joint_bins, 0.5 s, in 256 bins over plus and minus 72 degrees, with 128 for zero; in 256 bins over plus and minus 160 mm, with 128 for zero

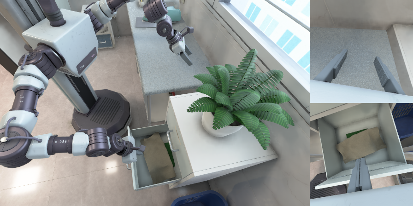R joints 95 61 -110 99 -47 -3 -84, 579 -325 204, 40 24 -88, 51 -86 0, 0. L joints 126 20 -116 94 -72 -10 -4, 671 173 456, 65 18 -74, 26 -97 -1, 76. Torso joints 456. Camera 694 -490 962, -17 53 -83, 94 34 2

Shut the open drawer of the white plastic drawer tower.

124 142 129 141 139 122 123 0 128 128 128 128 128 128 128 185 128
